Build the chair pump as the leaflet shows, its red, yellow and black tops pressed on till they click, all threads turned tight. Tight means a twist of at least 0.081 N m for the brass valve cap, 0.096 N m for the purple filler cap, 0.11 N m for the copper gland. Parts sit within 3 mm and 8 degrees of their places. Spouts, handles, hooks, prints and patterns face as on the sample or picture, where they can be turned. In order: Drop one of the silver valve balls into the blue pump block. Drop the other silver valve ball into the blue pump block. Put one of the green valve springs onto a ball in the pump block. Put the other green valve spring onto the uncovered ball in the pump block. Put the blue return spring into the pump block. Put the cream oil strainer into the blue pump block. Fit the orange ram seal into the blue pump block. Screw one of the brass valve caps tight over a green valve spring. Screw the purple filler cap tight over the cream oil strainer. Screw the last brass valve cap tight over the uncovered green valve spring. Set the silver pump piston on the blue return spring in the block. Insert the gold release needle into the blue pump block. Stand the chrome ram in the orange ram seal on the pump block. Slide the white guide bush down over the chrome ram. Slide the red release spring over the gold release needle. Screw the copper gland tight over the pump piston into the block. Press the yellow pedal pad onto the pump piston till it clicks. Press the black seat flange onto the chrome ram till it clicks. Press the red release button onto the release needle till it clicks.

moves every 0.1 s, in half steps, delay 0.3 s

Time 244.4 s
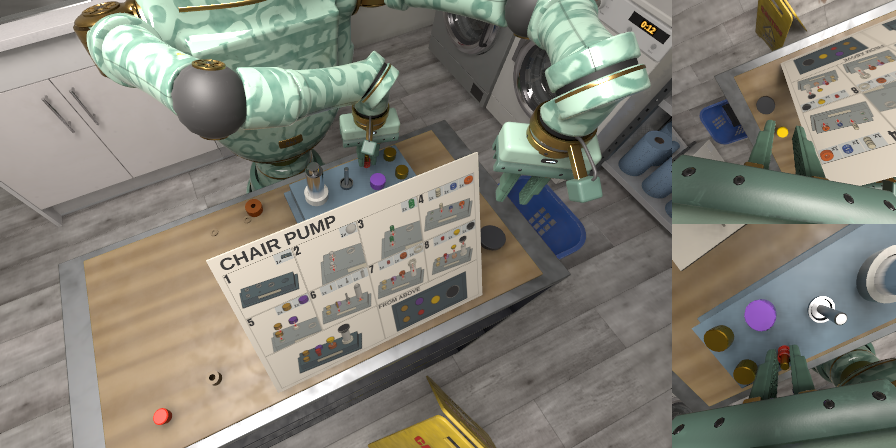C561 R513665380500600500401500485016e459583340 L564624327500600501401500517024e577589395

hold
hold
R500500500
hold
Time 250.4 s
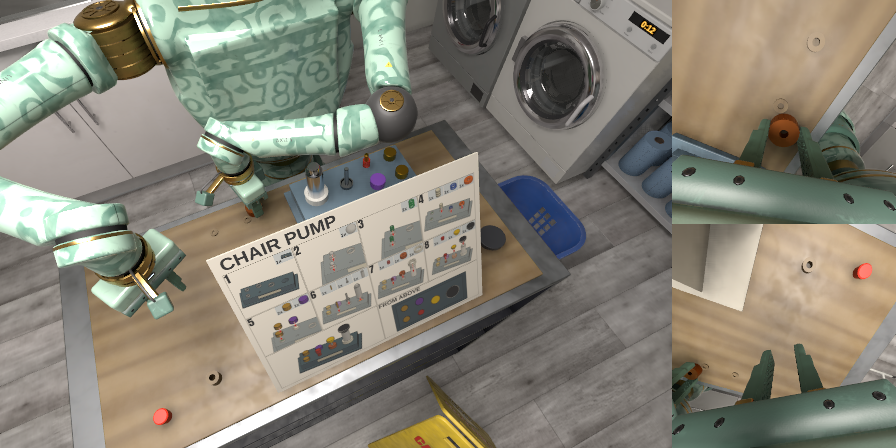C561 R429647299501600500446501416027e363593329 L448679359501600500437500578036e520618368

L553428474500462498500
L564428466500454500504e556438503
L571430463500448500500e563442510
L576434466502442500500e563438514
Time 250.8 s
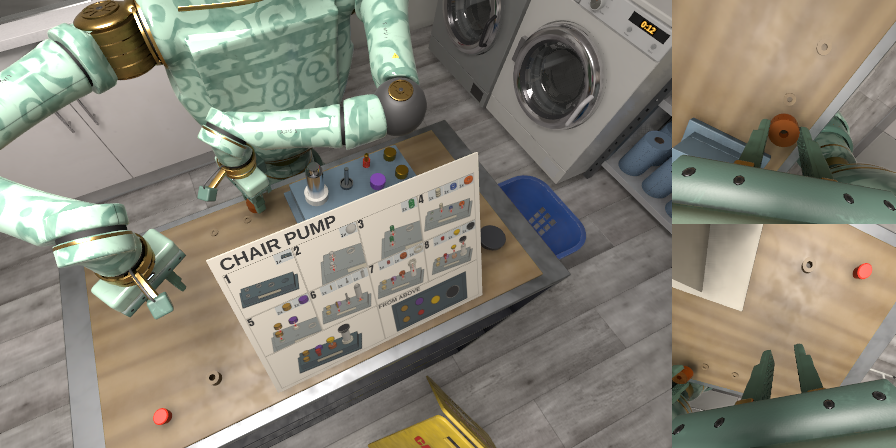C561 R429647299501600500446501416027e363593329 L452670357500600500429500571036e524611366

L578434470502440500500e562436520
L581438476500440498500e561440526
L585442485500442498500e563438534
L589450500500444500500e570444544
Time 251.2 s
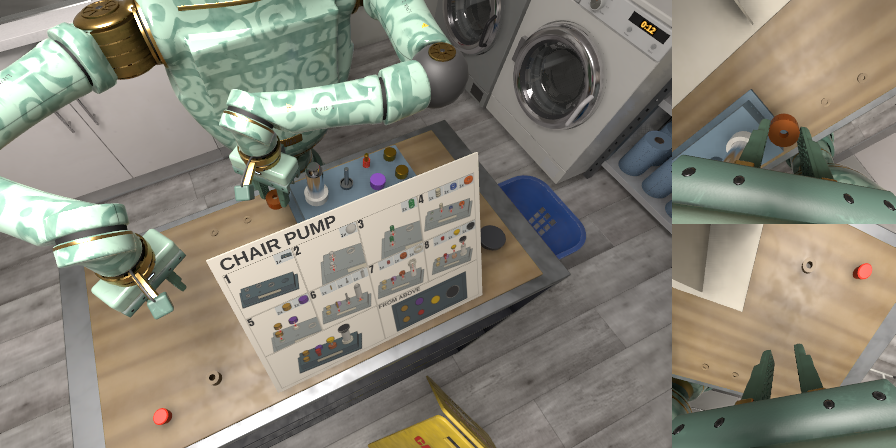C561 R429648299501600500446501416027e363593329 L468655350499600500407499538036e538597368

L586460520500446500500e571456550
L575478550500450498500
L557496576502458498500
L537516583502470498500
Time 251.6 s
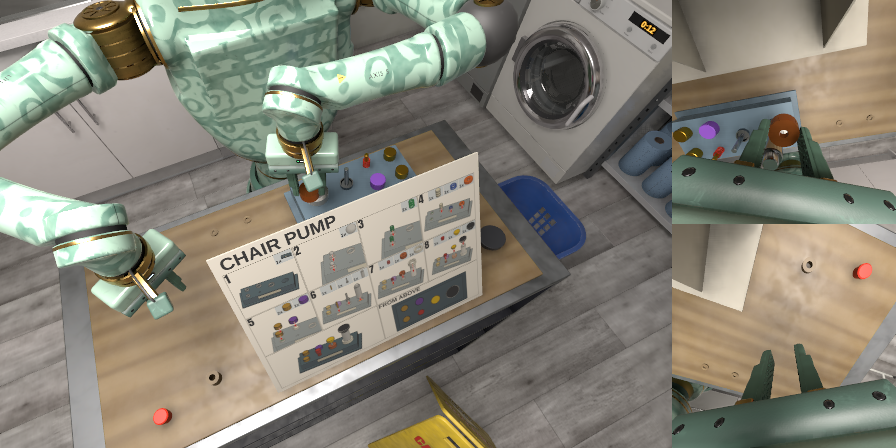C561 R429648299501600500446501416027e363593329 L489642347499600500401499489036e557582379

L524534577502482500500
L512542551502492500500
L504538525
L501522508
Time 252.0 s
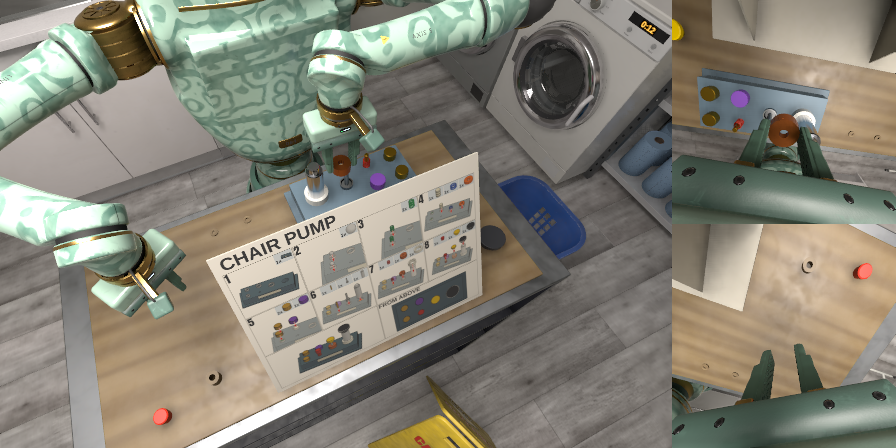C561 R429647299501600500446501416027e363593329 L499641360500600500407500463036e566578387

hold
hold
hold
L500502500
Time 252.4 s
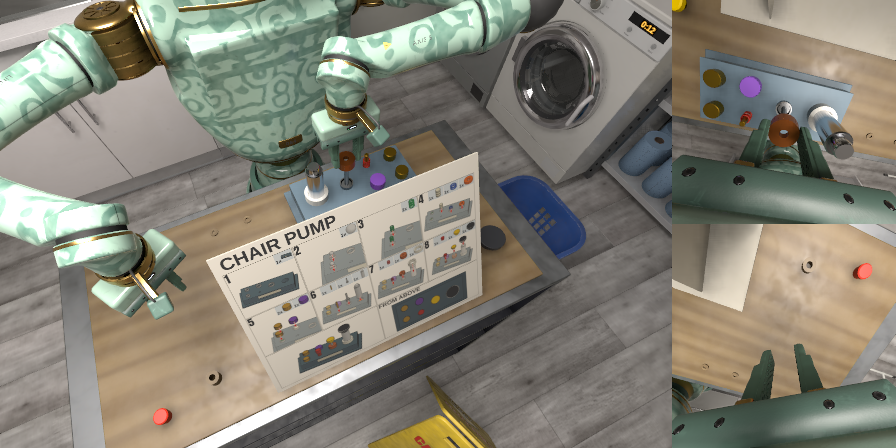C561 R429648299501600500446501416027e363593329 L501649367500600501409500460036e569582389

L500506500
L500506500
L500506500
L500508502
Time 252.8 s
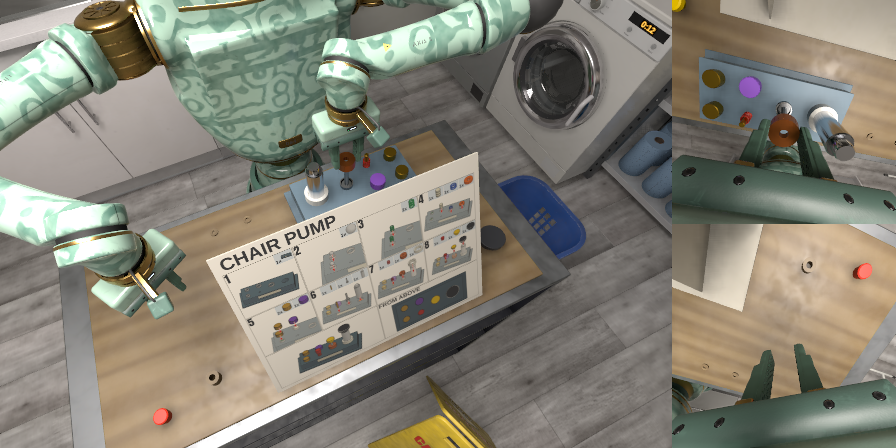C561 R429647299500600500446501416027e363593329 L501650367500600501409500460036e569582389

L500508502
L500508500e502514498
L500508500
hold
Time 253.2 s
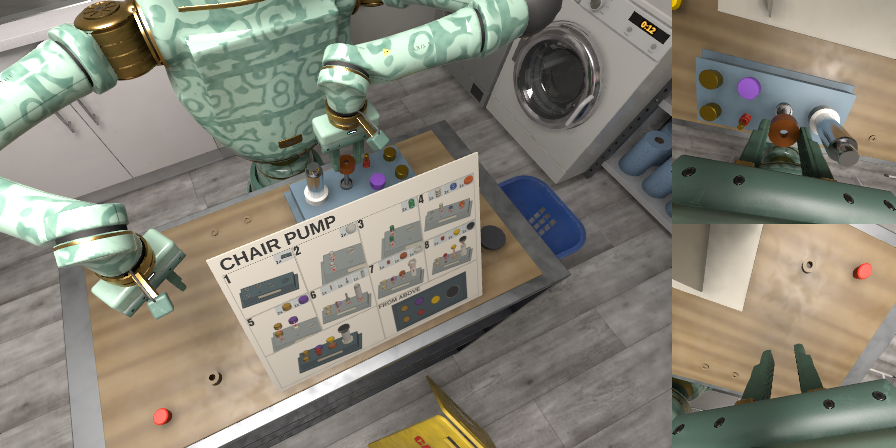C561 R429647299500600500446501416027e363593329 L501652367500600501409500460036e569583388

L500500502
hold
hold
L500512502
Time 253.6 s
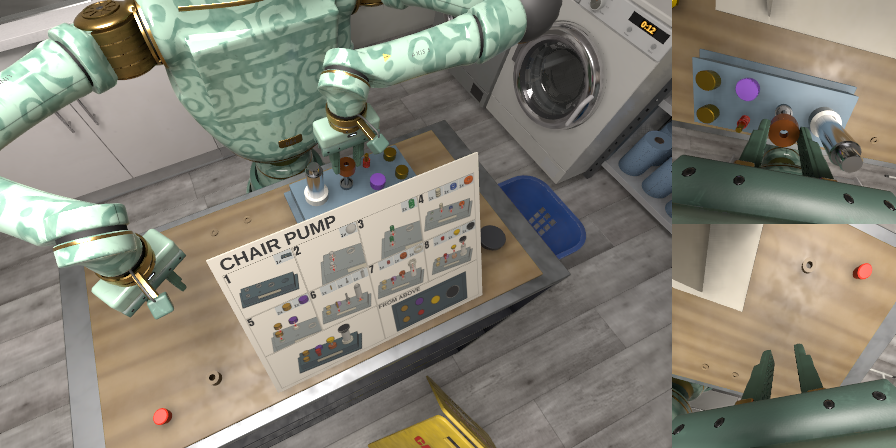C561 R429647299500600500446501416027e363593329 L501653367500600501409500460036e570586388

L500524502
L500530502
L500534500
L500534502
L500526502
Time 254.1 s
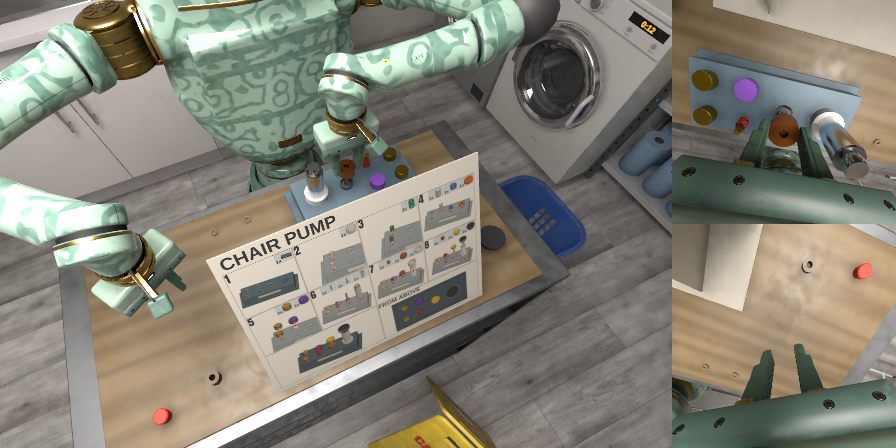C561 R429647299500600500446501416027e363593329 L501656367500600501409500460036e570588388

L500520502
L500516500500508500500
L500508500498548502500
L500500502497590504500e511536510
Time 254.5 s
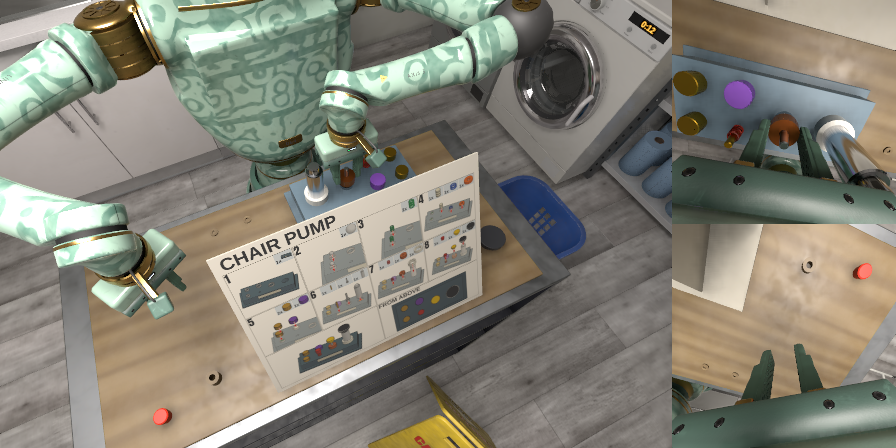C561 R429647299500600500446501416027e363593329 L501663367500600501409500460036e569593387

L500500502495608503500
L500500502495610503500
L500500502495610503500
L500500502495610503500e510540514
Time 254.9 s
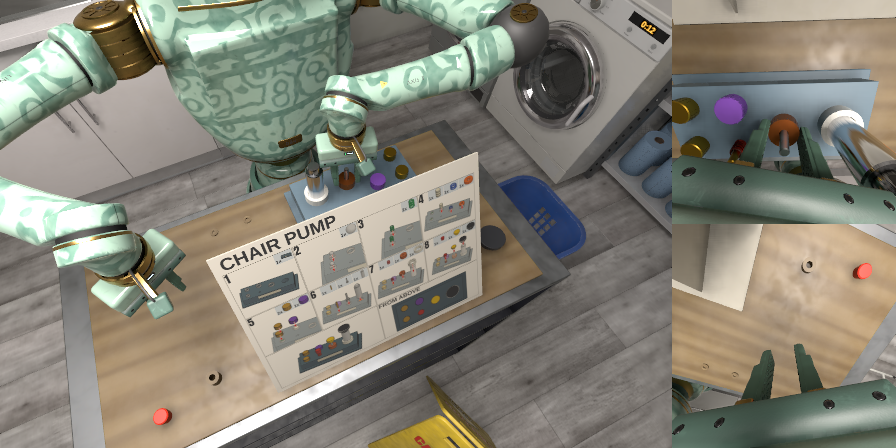C561 R429647299501600500446501416027e363593329 L501665367499600500400499494036e570598387

L500500502496610501500
L502500502494612499500
L502500502492610497500e499530506
L502500500492612497500
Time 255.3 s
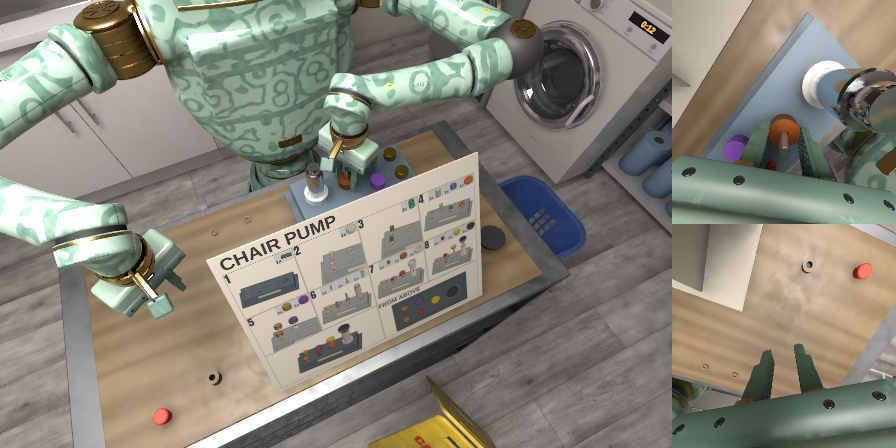C561 R429648299501600500446501416027e363593329 L501665367496600498430498571036e572606390

L500500500492612497500
L500500500492610497500e495534505
L500500500492610499500
L500500500494610499500
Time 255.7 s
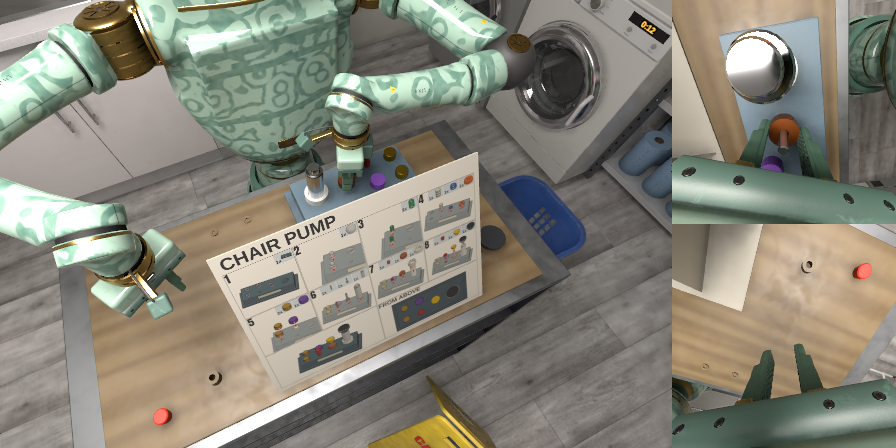C561 R429647299501600500446501416027e363593329 L501665367495600499508501600035e572612391

L500500500494612499500
L500500500494610501500e494540511
L500500500494610499500
L500500500494610499500
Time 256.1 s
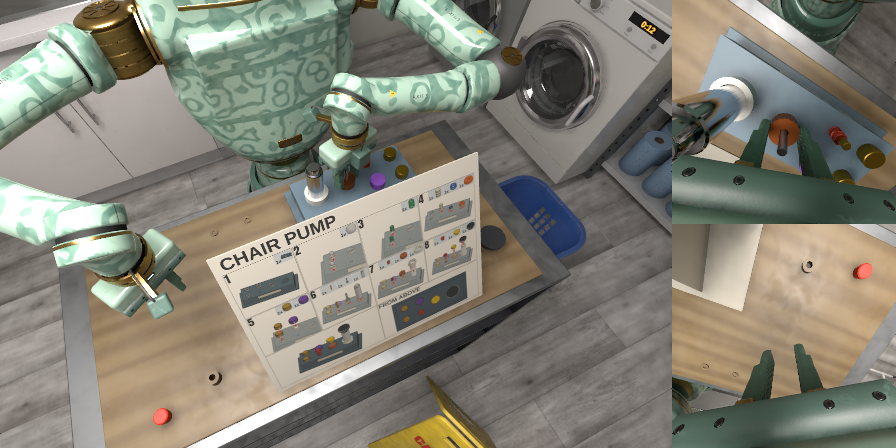C561 R429647299501600500446501416027e363593329 L501665367496600499580503560035e571618392

L500500500494610499500e490538511
L500500500494612497500
L500500500494612497500
L500500500494612497504e487536508
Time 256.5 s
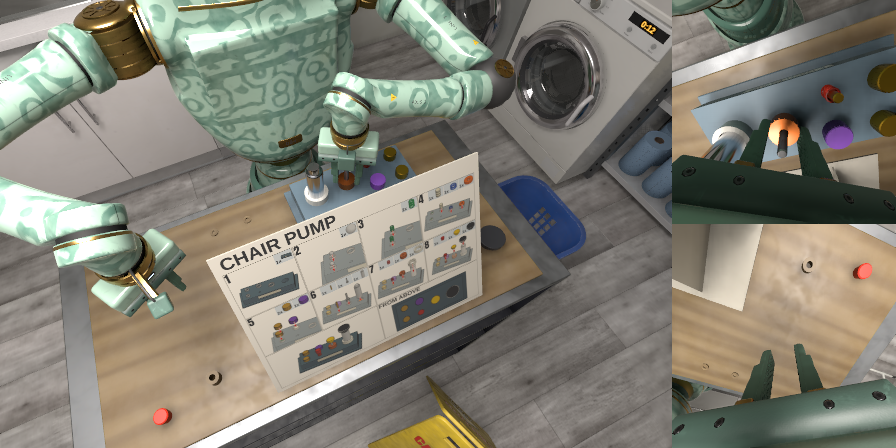C561 R429647299501600500446501416027e363593329 L501665367496600499598504479035e569626393

L500500500494610497500e491526507
L500502500492610497500
L500500500492610499500
L500500500492602499500
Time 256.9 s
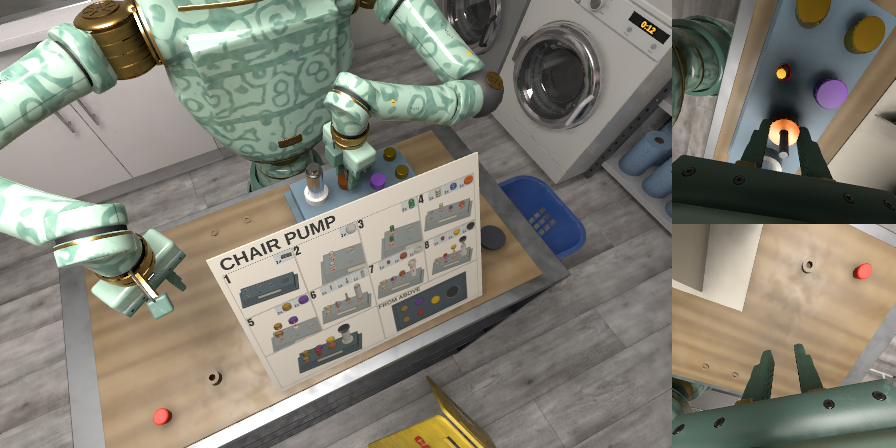C561 R429648299501600500446501416027e363593329 L501665367496600499548501413034e567633395

L500500500494564499500
hold
hold
hold
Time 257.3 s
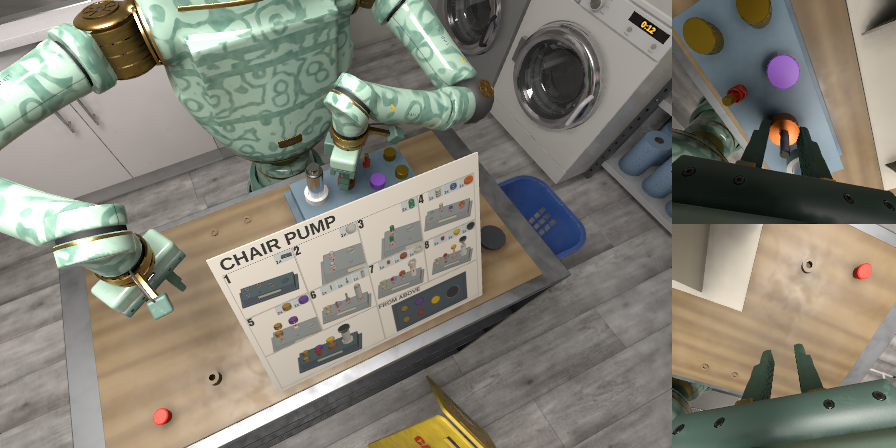C561 R429648299501600500446501416027e363593329 L501665367496600500468499405034e564638396

L500502500496500501513
hold
hold
L500498502498500500500
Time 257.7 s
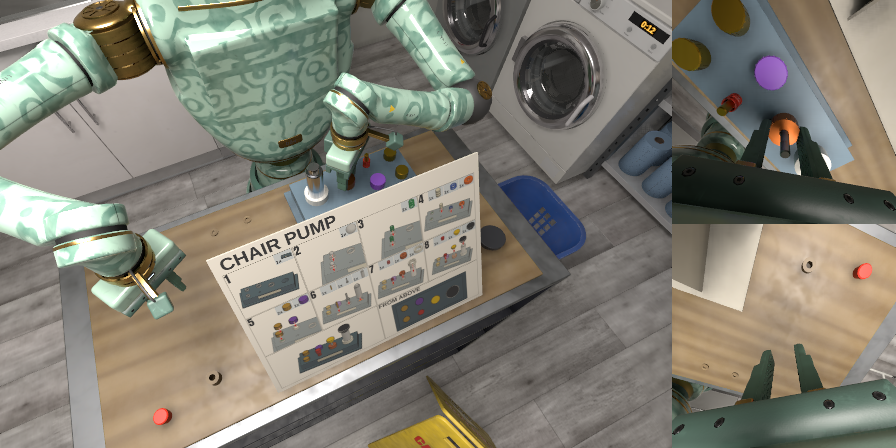C561 R429647299501600500446501416027e363593329 L501665367496600500459498409034e564638396

L500498502500474500500
L500498502502428502500
L500498500504398503500e515474492
L500498500504390503500
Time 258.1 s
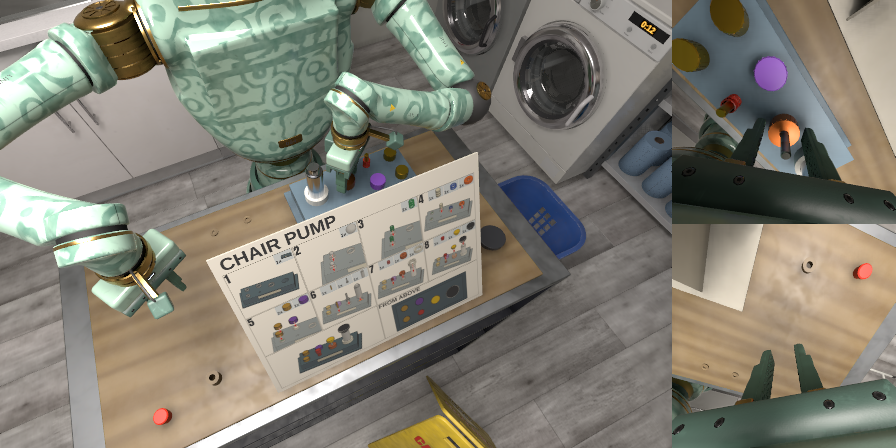C561 R429647299500600500446501416027e363593329 L501666367496600498462497408047e564639397

L498500502506388503500e513468492
L500500502506388503500
L500498502506388503500e513468494
L500498500504388503500
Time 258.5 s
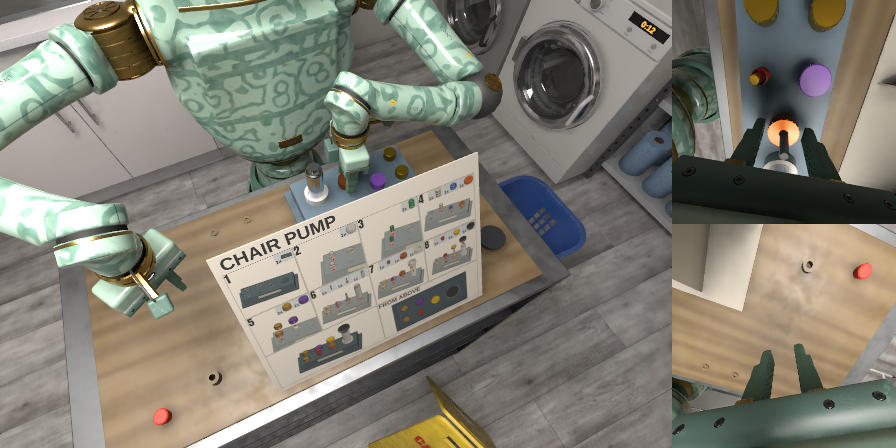C561 R429647299500600500446501416027e363594329 L501666367496600498537499407047e567633395

L500500500506390503500
L500498502506390503500e509470495
L500498502506388503500
L500498500504388503500
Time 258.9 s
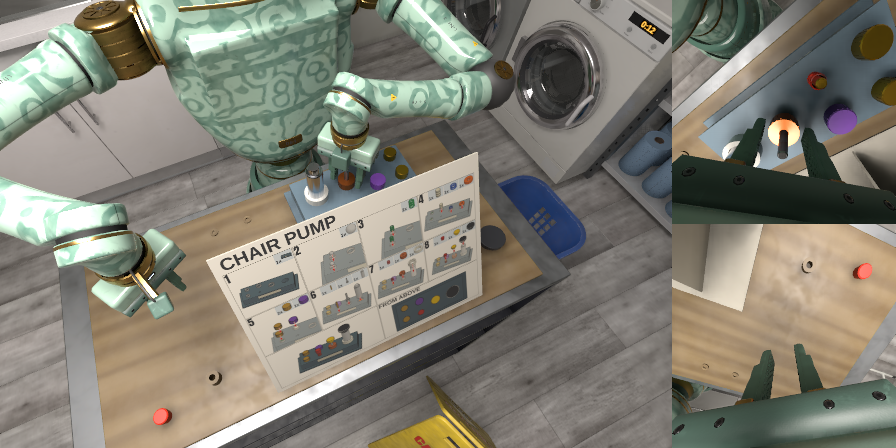C561 R429648299500600500446501416027e363593329 L501666367496600498597504477047e570624393

L500500500504388503500e507472495
L500500500506388503500
L500498502506388503500
L500498502506388503500e501470494
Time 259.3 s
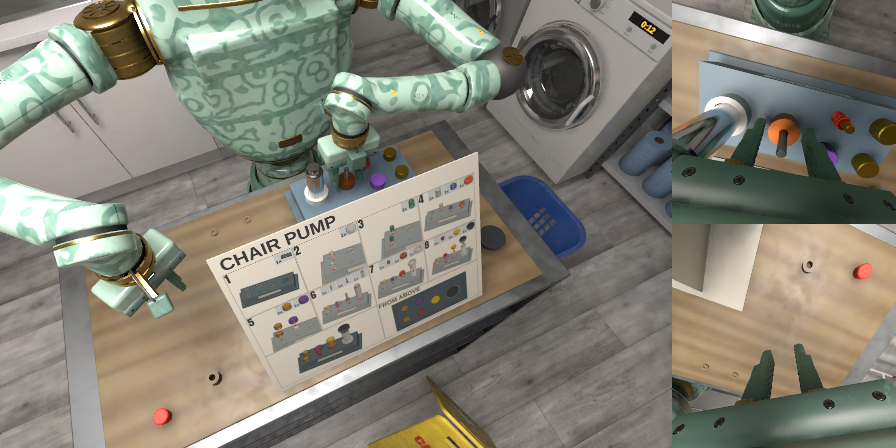C561 R429647299500600500446501416027e363593329 L501666367496600497586505551047e571618392

L500498502506388503500
L500498500506388503500
L500500500506388503500e501476496
L500500502506386503500
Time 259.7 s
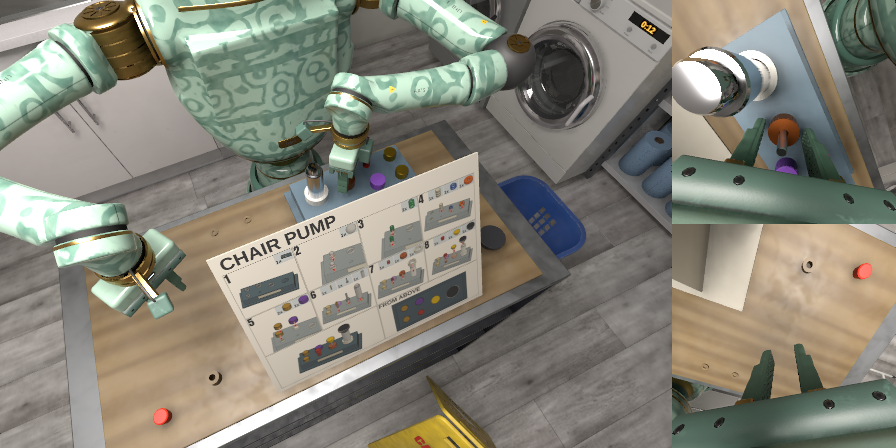C561 R429647299500600500446501416027e363593329 L501666367496600498517503598047e572612391

L500498502504388503500
L500498500504390503500e497472495
L500498500506388503500
L500500502506388503500e500480498
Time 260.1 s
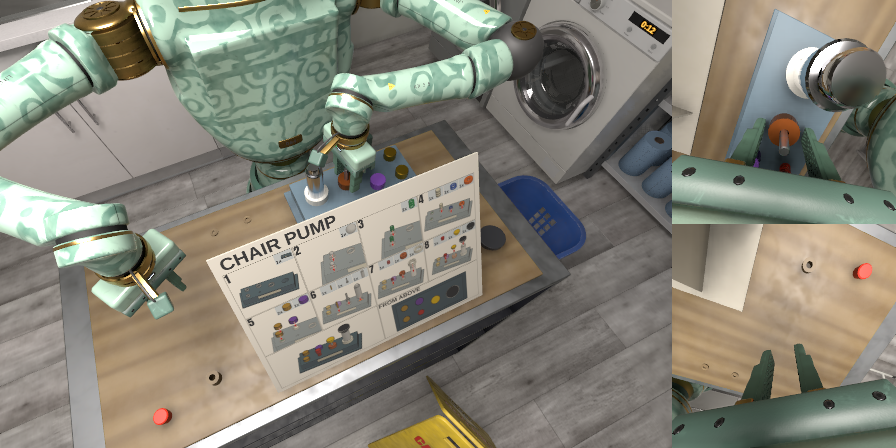C561 R429647299500600500446501416027e363593329 L501666367496600498436499577047e573605390

L500500502506388503500
L500498500506388503500
L500498500504404503500
L500500502502436502500
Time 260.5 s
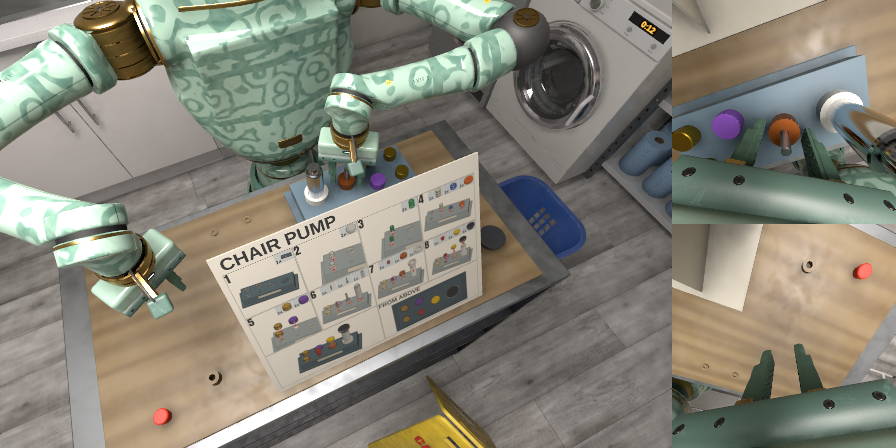C561 R429647299500600500446501416027e363593329 L501666367496600498400496501047e572600389

L500500502502464502482
hold
L500498500500498500500
hold
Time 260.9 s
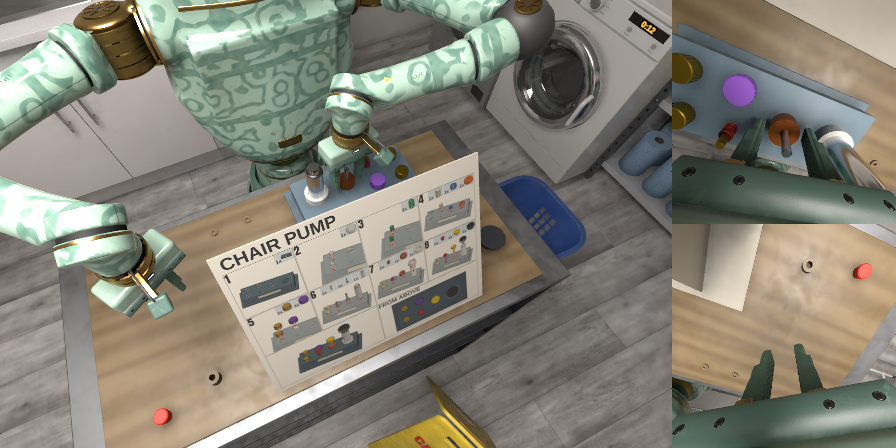C561 R429647299500600500446501416027e363593329 L501666367495600498419495441037e571594389

L500498500498526500500
L500498500496572497500e504522503
L500498500494602497500
L500498500494610497500
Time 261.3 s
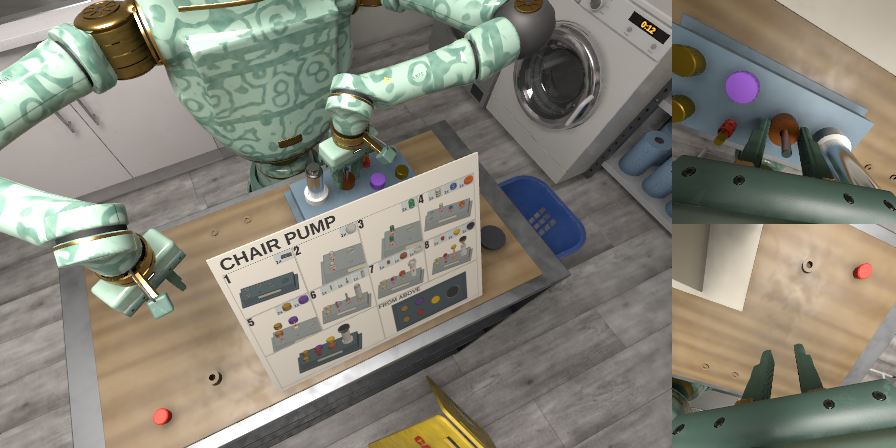C561 R429647299500600500446501416027e363593329 L501666367495600498415495447036e571594389

L500498500494608497500
L500498500494610497500e505532505
L500498500494610497500
L500498500494612497500
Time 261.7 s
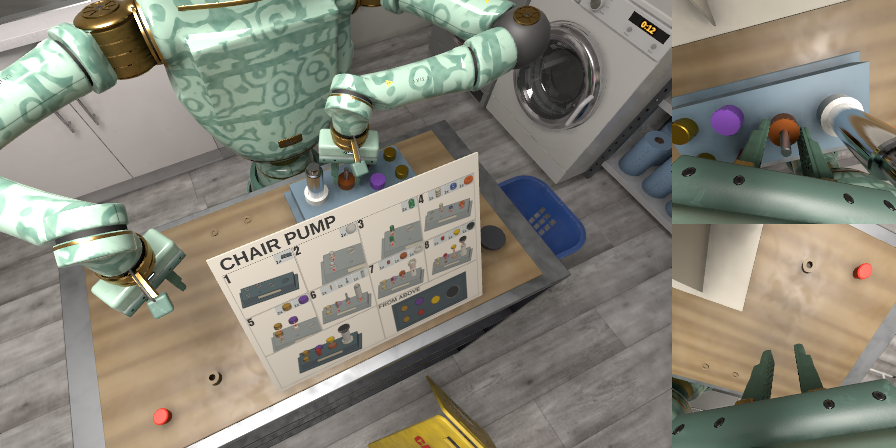C561 R429647299501600500446501416027e363593329 L501666367496600498401496514036e572599389

L500498500492612497504
L500500500492610497500
L500500500492610497500e497530504
L500500500492610497500
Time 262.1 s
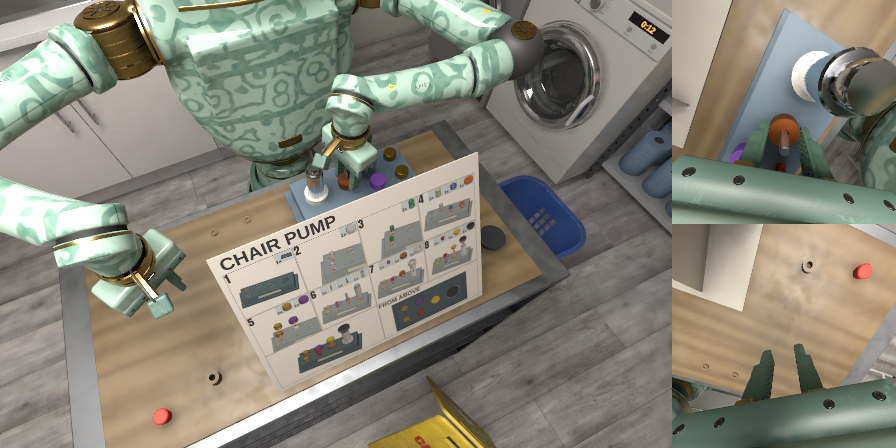C561 R429647299500600500446501416027e363593329 L501666367495600499446498584036e573605390

L500500500490610496500
L500500500490612496500e497532506
L500500500492610499500
L500500500492612499500
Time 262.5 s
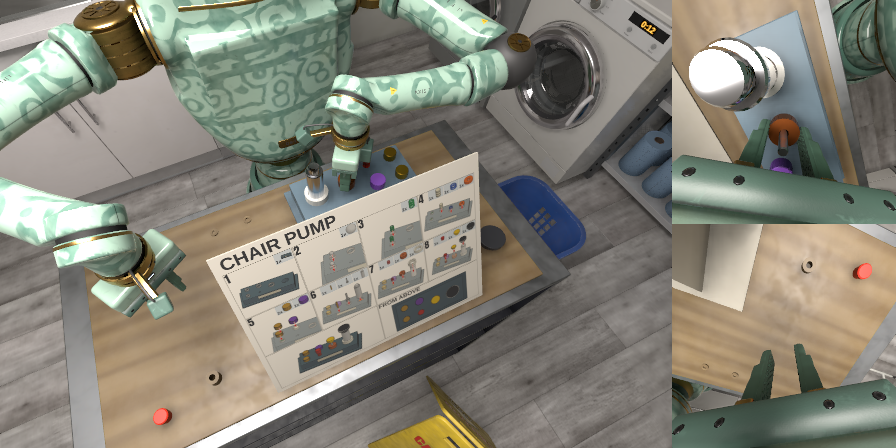C561 R429647299501600500446501416027e363593329 L501666367495600499527502596036e572611391

L500500500492612499500
L500500500492610501500e496538512
L500500500494610501500
L500500500494610501500e496540514
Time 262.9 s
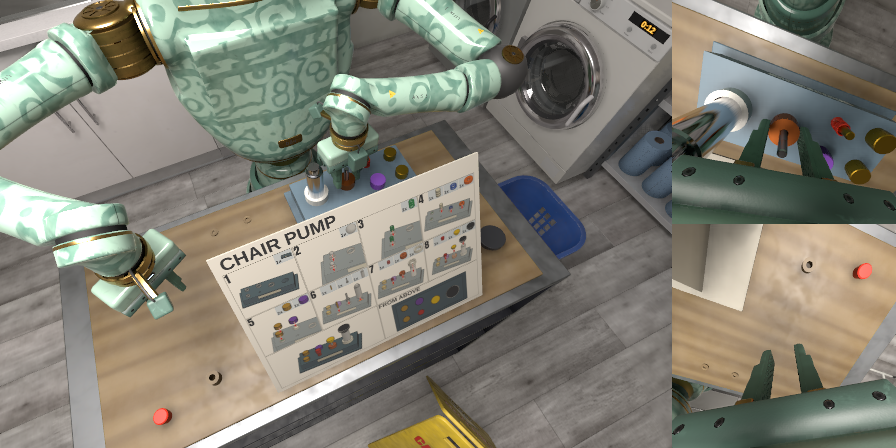C561 R429647299501600500446501416027e363593329 L501666367497600499591503542036e571617391

L500500500494610499500
L500500500494610499500e488538510
L500500500494610497500
L500500500494612497500
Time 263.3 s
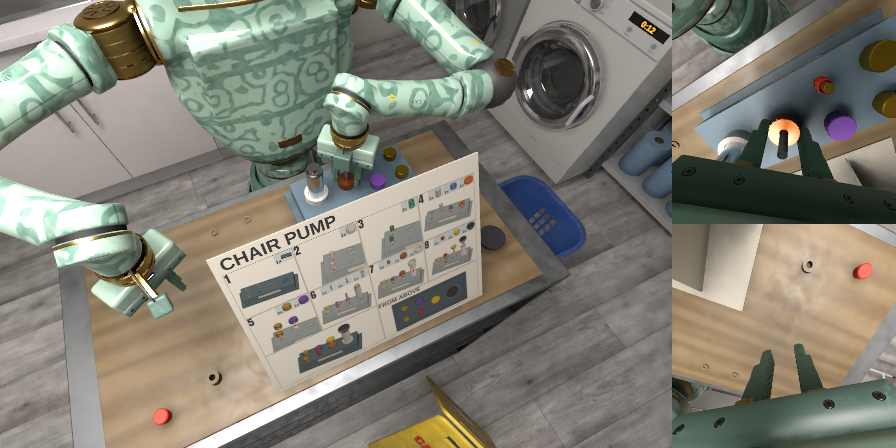C561 R429647299501600500446501416027e363593329 L501666367496600498591503459036e570624393

L500500500494612497500e485536508
L500500500492610497500
L500500500492584497500
L500500500496540499500
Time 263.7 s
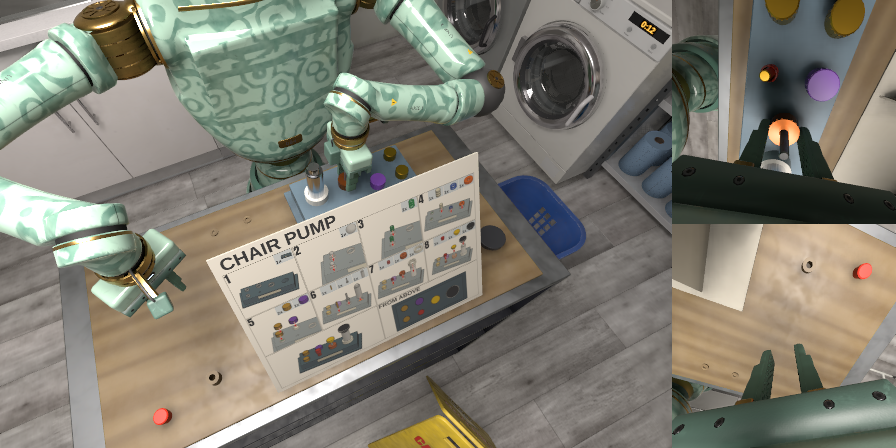C561 R429647299501600500446501416027e363593329 L501666367495600499529500404036e567632395

hold
hold
L500500500498498500511
hold
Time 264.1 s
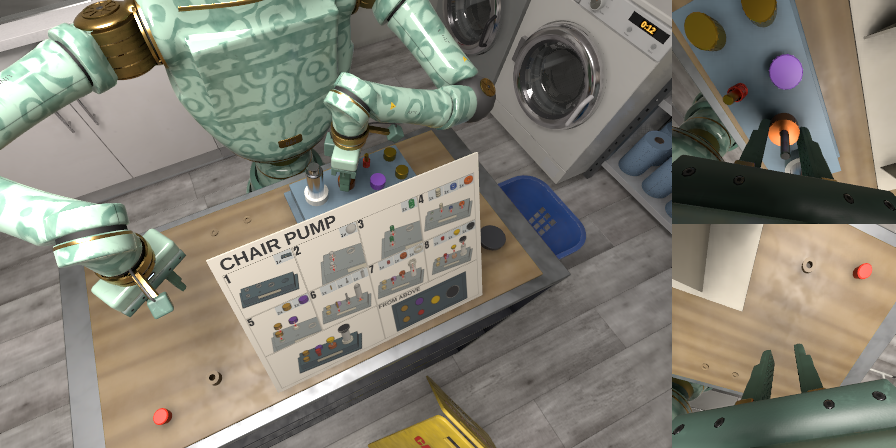C561 R429647299501600500446501416027e363593329 L501666367495600499480498402035e565637396

hold
hold
L500500502500492500500
L500500502502452500500
L500498502504410503500e511476494
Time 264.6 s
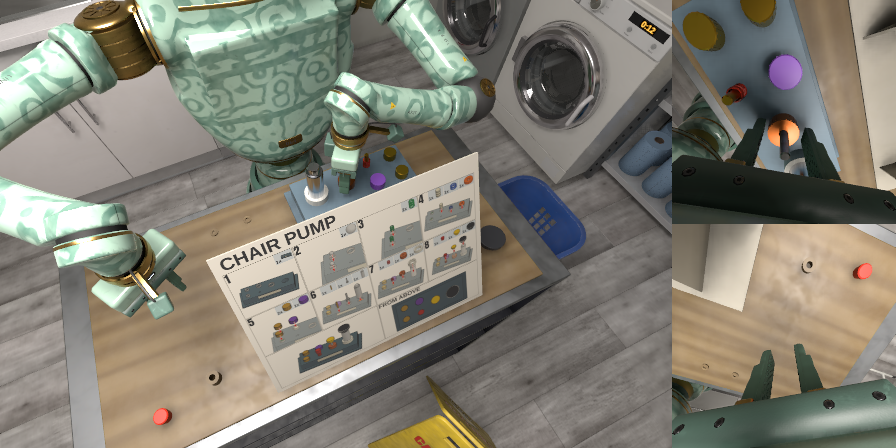C561 R429647299500600500446501416027e363593329 L501666367496600498481497402046e565637396

L500498500504392503500
L500500500506388503500
L500500502506388503500e513470494
L500498502506388503500
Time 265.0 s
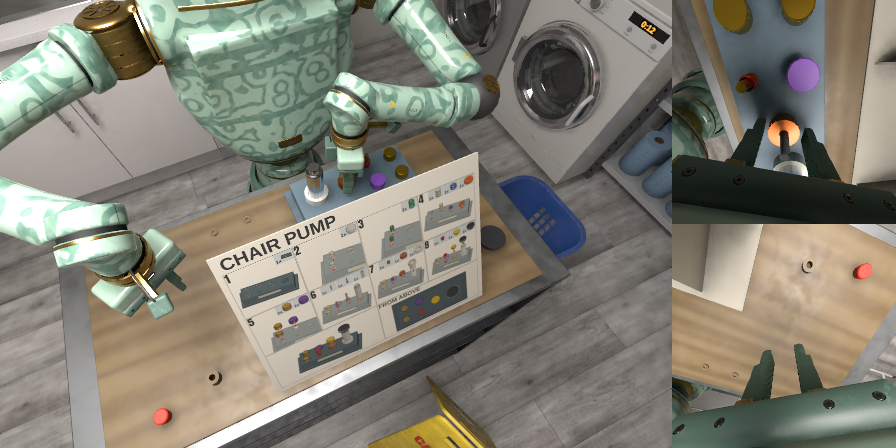C561 R429647299500600500446501416027e363593329 L501666367496600498516498401046e566634396

L500498500504388503500
L500498500504388503500e509470495
L500498502506388503500
L500498502506388503500
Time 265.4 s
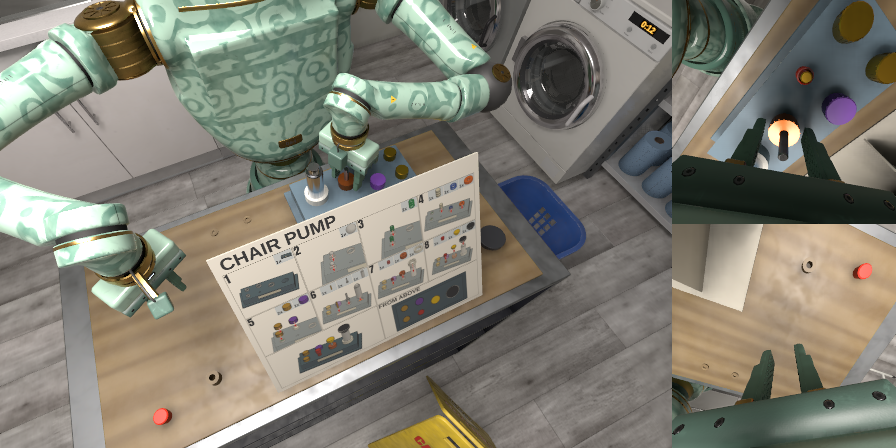C561 R429647299500600500446501416027e363593329 L501666367496600498586503448046e569626394

L500500500504388503500e507472495
L500500500504388503500
L500498502506388503500
L500498502506390503500e505476497
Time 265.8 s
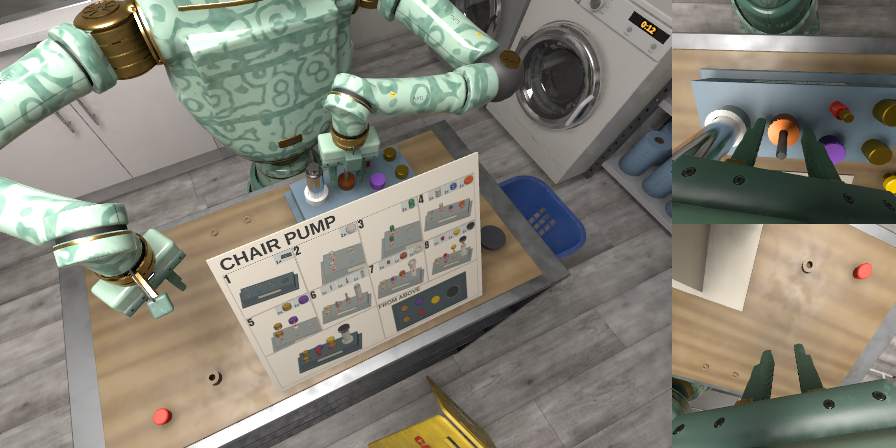C561 R429647299500600500446501416027e363593329 L501666367496600498595505532046e571619392

L500500500506386503500
L500500500506388503500
L500498502504388503500
L498498502504388503500e501474496
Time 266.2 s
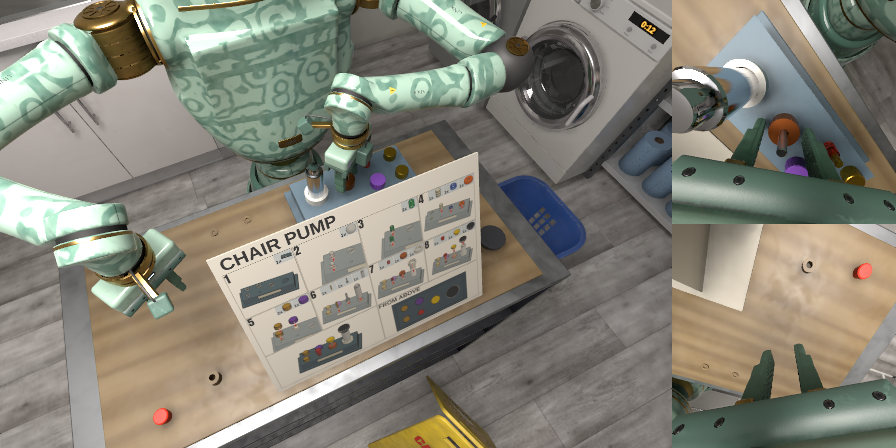C561 R429647299500600500446501416027e363593329 L501666367496600498537504593046e572613391

L498498500506388503500
L500498500506390503500
L500500502506388503500
L500500502505388505500e498478498
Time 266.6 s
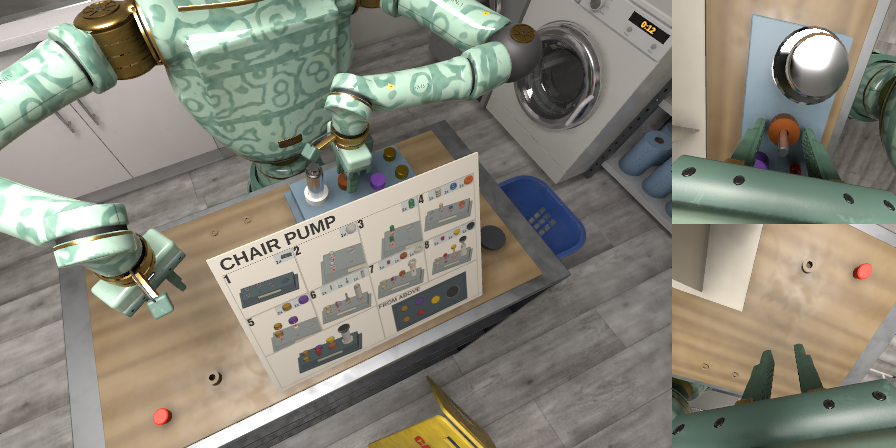C561 R429647299500600500446501416027e363593329 L501666367496600497453501588046e572606390

L500498502504388503500
L500498500504388503500e498478498
L500498500506388503500
L500500502506392503500
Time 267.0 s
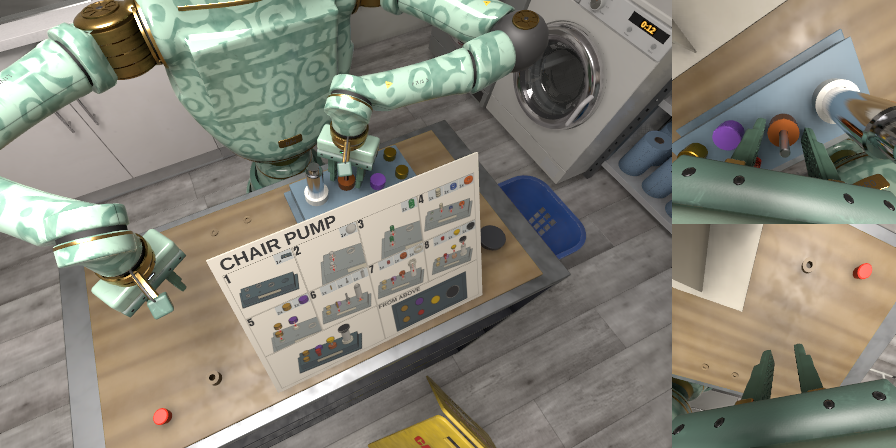C561 R429648299500600500446501416027e363593329 L501666367496600498403496522046e572600389

L500500502504418503500
L500498500502448502483
L500498500500476502500
L500498500500494500500
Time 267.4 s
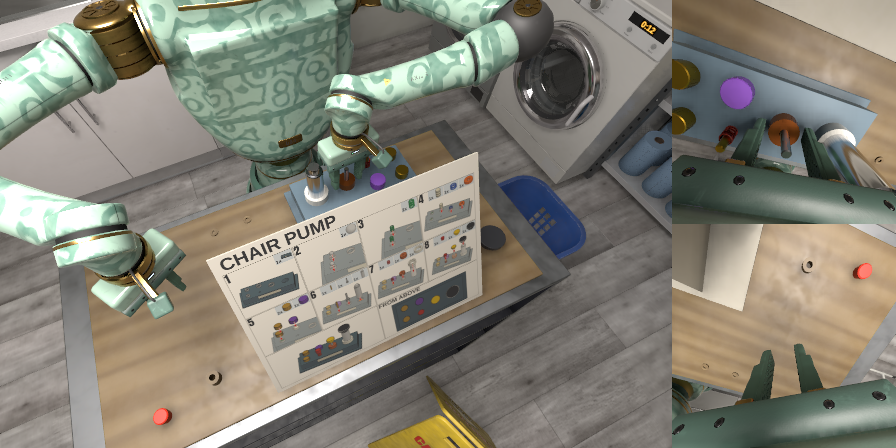C561 R429647299501600500446501416027e363593329 L501666367496600498419495442046e571594388

hold
L500498500498508500492
L500498500498550500500
L500498500496594497500e506528503
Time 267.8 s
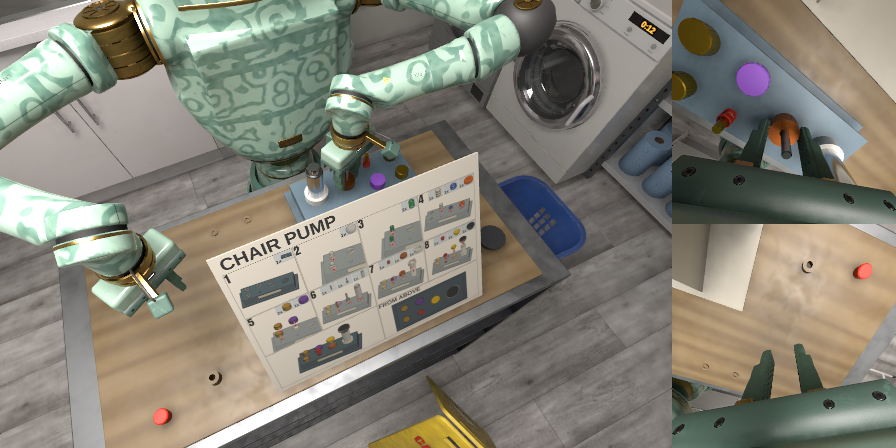C561 R429647299500600500446501416027e363593329 L501666367496600498435496424036e571592388

L500498500492612497500
L500498500492614499500
L500498500494614499500
L500498500494614497500e503530505
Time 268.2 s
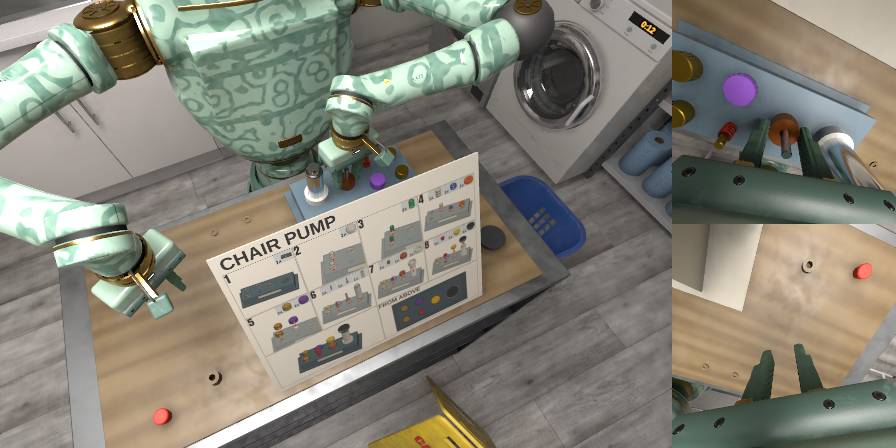C561 R429648299501600500446501416027e363593329 L501666367496600499412496454036e571595388

L500498500494614497500
L500500500492616497500
L500500500492616497500
L500500500493618495500e498530502
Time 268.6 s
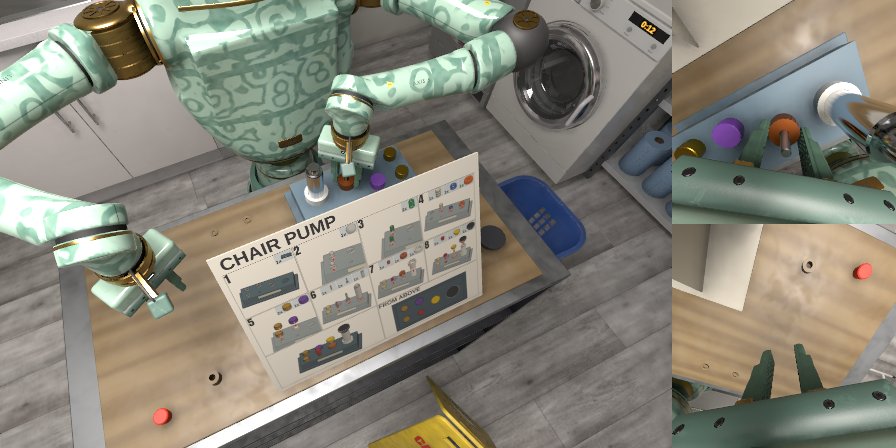C561 R429647299501600500446501416027e363593329 L501666367495600498408496538036e572602390

L500500500491616494500
L500500500490614496500
L500500500490614496500
L500500500490614498500e499536508
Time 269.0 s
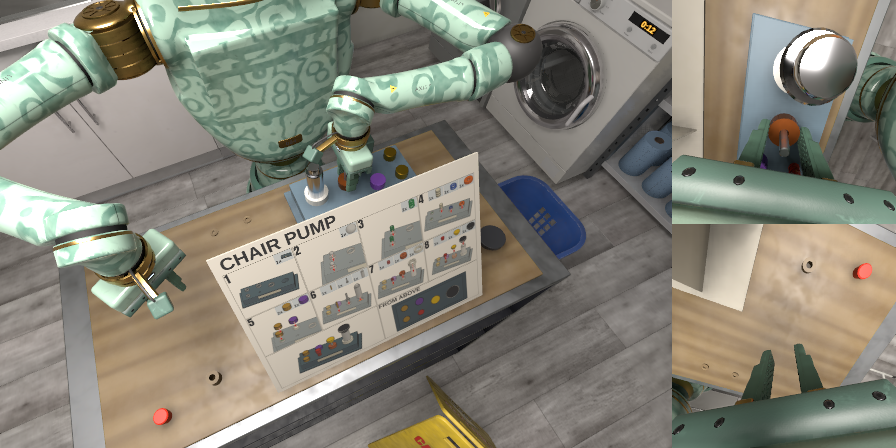C561 R429647299501600500446501416027e363593329 L501666367495600499472499596036e573608391

L500500500490616500500
L500500500492614501500
L500500500492614501500e498538512
L500500500492614501500
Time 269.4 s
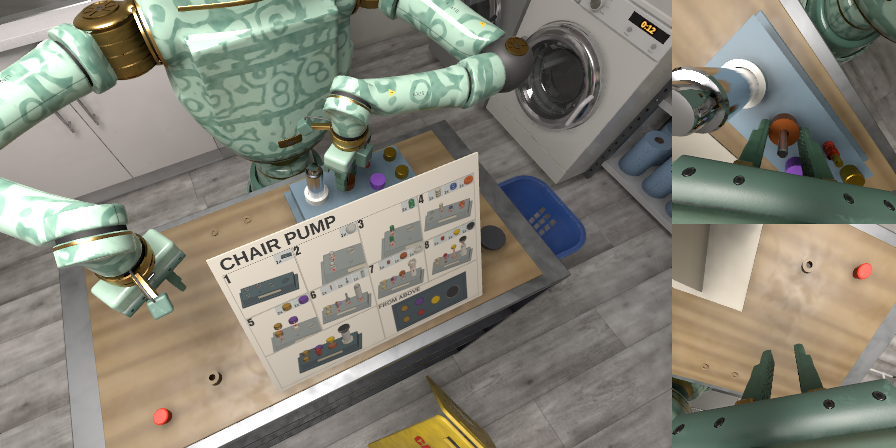C561 R429648299501600500446501416027e363593329 L501666367496600500557502582036e572614391

L500500500492614501500
L500500500494616501500e494540513
L500500502494614499500
L500500500494614497500
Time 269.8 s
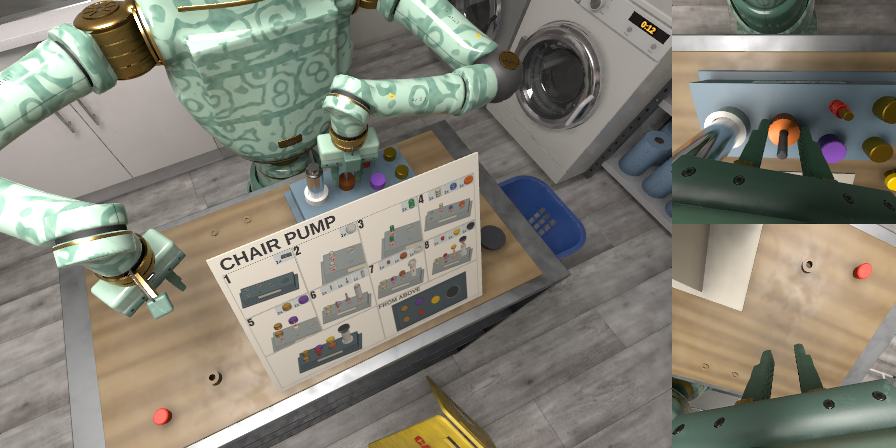C561 R429647299501600500446501416027e363593329 L501666367497600499600503509036e571621392

L500500500494614497500e487536508
L500500500492616497500
L500500500490616496500
L500500500490608496500e483536507
